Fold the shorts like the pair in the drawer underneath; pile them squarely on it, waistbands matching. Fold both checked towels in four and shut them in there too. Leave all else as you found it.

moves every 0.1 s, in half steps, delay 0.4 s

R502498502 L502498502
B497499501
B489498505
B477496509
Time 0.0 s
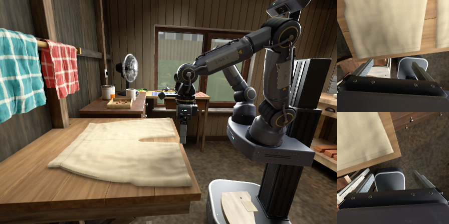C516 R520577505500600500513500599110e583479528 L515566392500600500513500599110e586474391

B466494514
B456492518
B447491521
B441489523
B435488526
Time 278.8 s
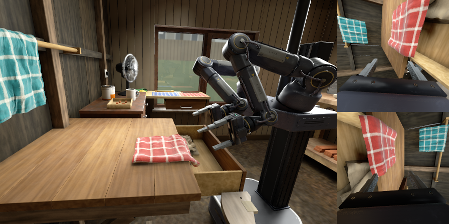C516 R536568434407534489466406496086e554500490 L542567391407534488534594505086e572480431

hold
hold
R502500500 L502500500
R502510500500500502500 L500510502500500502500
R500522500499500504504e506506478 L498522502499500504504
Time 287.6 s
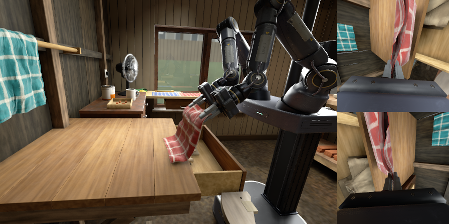C516 R527546434422562492438422494002e579448488 L531546392423563492563578506008e600437422

R518472506500500490500 L518470506500500490500
R524476507502500489500 L524476505500500490500
R535480509501500487500 L534482507502500489500
R543488509501500487500 L543486509502500489500
R545494509502500489500 L545494511502500489500
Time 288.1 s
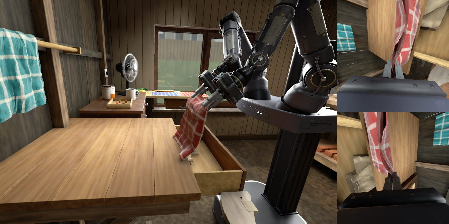C516 R530536435428569493431428493002e584441495 L534536393429570493569572507008e615428414

R543502509502500489500 L543502509502500489500
R539512508500500490500 L539512508500500490500
R537520508500500492500 L537520508500500492500
R534528507502500491500 L534528507500500492500
R534534507502500491500 L534532507502500491500
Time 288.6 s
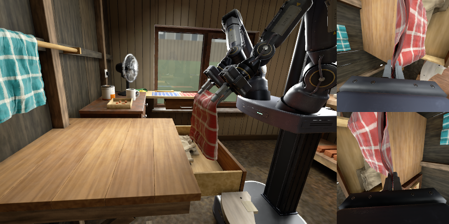C516 R539533436436576494424436492003e588437499 L544533395436576494576565508008e626423408

R534538505500500492500 L534536507502500491500
R532536505500500492500 L532536505500500492500
R530534506500500492500 L530536506500500492500
R528534508500500492500 L528534506500500492500
R528534506500500492500 L528534506500500492500
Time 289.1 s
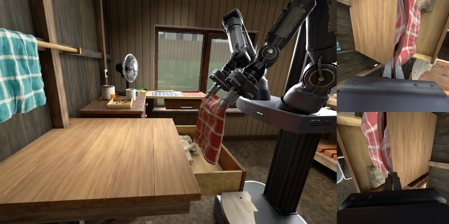C516 R548540438442581495419442492003e587438497 L553540397442582495581558508008e624424409

R528534504500500492500 L528534504501500494500
R528536504503500493500 L526534505501500494500
R526536505501500494500e484520485 L526536505501500494500
R524536505501500494500e483522487 L524536505501500494500
R522536506500500492500 L522536506501500494500
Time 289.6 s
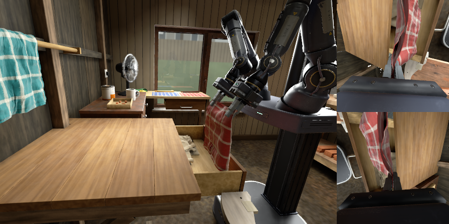C516 R556550439449586495415449491003e584441494 L561550398449586495585551509008e616427414

R517530504 L517528504501500494500
R513520503501500496500 L513520501501500496500
R508510500 L508510500
hold
hold
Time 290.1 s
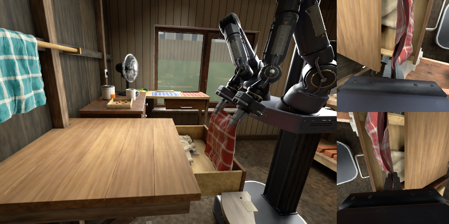C516 R561559440454589496412454491003e581446490 L566559399454588495588547509008e607432417

L500498502
hold
hold
hold
hold
